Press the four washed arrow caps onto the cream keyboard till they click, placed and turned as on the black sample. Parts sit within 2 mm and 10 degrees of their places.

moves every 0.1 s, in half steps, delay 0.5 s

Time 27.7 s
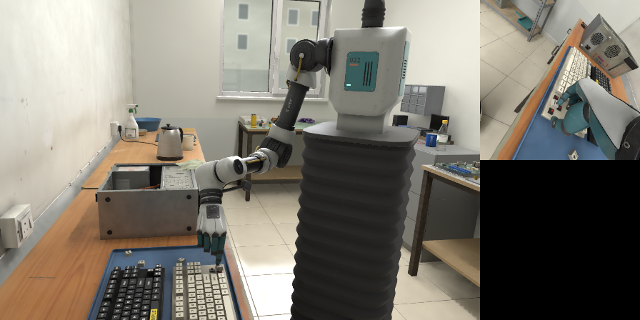C514 R490620469499600500515500401015t515526624i515568626m506543574r490540566l478539559e534564553

R501508503503500499500
hold
hold
hold
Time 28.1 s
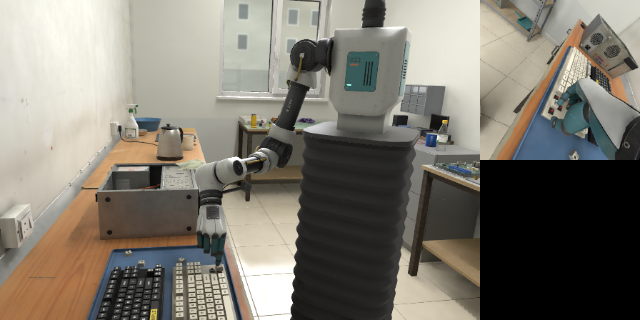C514 R489620468499600499515499401015t515526624i515568625m506543574r490540566l478539559e534564553

R498486504503502499500t500501500i500498500
R486464507503508499500t501507498i501492498m500500499r500500499l501500499
R450454513502524501500t501514497i502485496m500500497r500500497l501500497
R412460524502542501500t501517496i502484495m500500497
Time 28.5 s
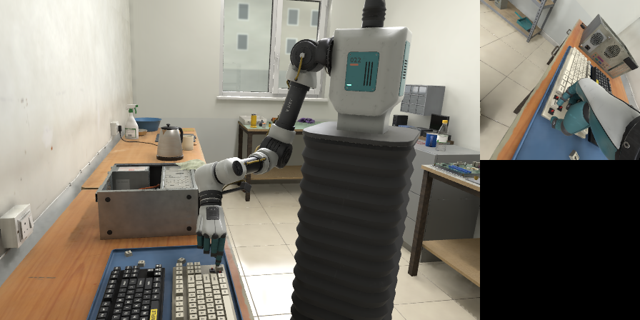C514 R489620468500600499515499401015t515526624i515567625m506543574r490540566l478539559e534564553

R385476531500554500500t499496501i499504501m500500502r500500501l500500501
R373488533500558500500t499489503i498513504m500500502
R369498533500560500500m500500502
R371502534499560502500m500500501r500500501l500500501
